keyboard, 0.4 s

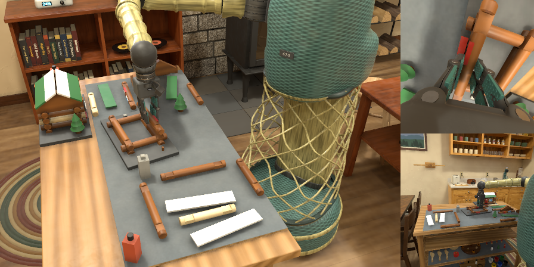R -185 769 1213, 0 100 0, -88 0 -47, 23. Base. Camera 851, 0 57 82, 100 1 0

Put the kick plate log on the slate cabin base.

> a1 f9 w1 x10
